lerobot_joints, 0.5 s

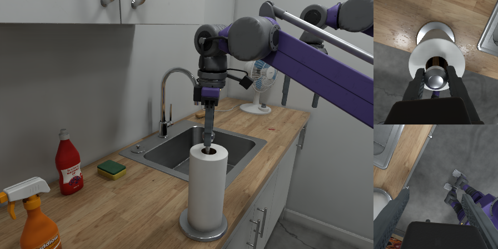R joints 5 0 63 1 84 61, 397 -208 330, 0 0 -100, -91 -41 0, 78. L joints -10 29 62 -1 84 33, 550 82 276, 0 0 -100, 40 -92 0, 31. Torso joints 316. Camera 264 631 553, 50 -78 -37, -84 -55 3
{"right_j1.pos": 4.7, "right_j2.pos": 0.2, "right_j3.pos": 63.2, "right_j4.pos": 0.6, "right_j5.pos": 84.2, "right_j6.pos": 61.1, "right_grip.pos": 97, "left_j1.pos": -9.8, "left_j2.pos": 29.2, "left_j3.pos": 62.3, "left_j4.pos": -0.9, "left_j5.pos": 84.2, "left_j6.pos": 33.4, "left_grip.pos": 39, "t1.pos": 316.0}

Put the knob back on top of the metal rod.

{"right_j1.pos": 4.7, "right_j2.pos": 0.2, "right_j3.pos": 63.1, "right_j4.pos": 0.6, "right_j5.pos": 84.2, "right_j6.pos": 61.2, "right_grip.pos": 97, "left_j1.pos": -9.8, "left_j2.pos": 29.4, "left_j3.pos": 62.4, "left_j4.pos": -1.1, "left_j5.pos": 84.6, "left_j6.pos": -30.2, "left_grip.pos": 0, "t1.pos": 315.9}
